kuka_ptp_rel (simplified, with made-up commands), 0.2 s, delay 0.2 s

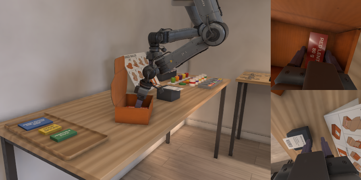R joints -36 16 -18 126 -29 -86 -5, 177 -159 178, 0 -1 -100, 85 -53 0, 34. L joints -30 4 -23 91 20 -45 4, 237 142 20, 29 0 -96, -2 -100 0, 69. Torso joints 730. Base. Camera 93 1259 402, 14 -96 -24, -99 -14 2

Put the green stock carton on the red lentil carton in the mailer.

L: PTP_REL {A1 -1.97, A2 1.12, A3 -1.15, A4 6.27, A5 2.70, A6 -3.81, A7 -1.90}
